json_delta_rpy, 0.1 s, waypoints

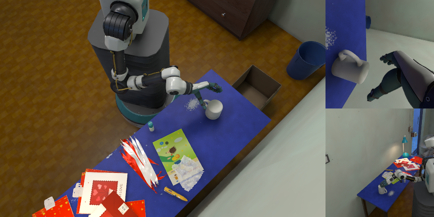R 491 -254 146, 79 -32 -53, 38 93 0, 96, tips 15 -12 123, 21 106 124, 4 106 125, -13 107 122, -28 104 102. Camera 440 -782 1205, -15 36 -92, 96 28 -5

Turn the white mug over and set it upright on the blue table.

{"arm": {"position": {"x": 16.4, "y": -4.1, "z": -53.3}, "rotation": {"roll": 0.2, "pitch": -0.2, "yaw": 0.0}, "grip": 0.98, "thumb": {"thumb_x": 0.0, "thumb_y": 9.2, "thumb_z": 2.2}, "index": {"index_x": 0.0, "index_y": -6.0, "index_z": 1.7}, "middle": {"middle_x": 0.0, "middle_y": -4.7, "middle_z": 0.0}, "ring": {"ring_x": 0.0, "ring_y": -2.9, "ring_z": 0.0}, "little": {"little_x": 0.0, "little_y": -2.0, "little_z": 1.0}}}
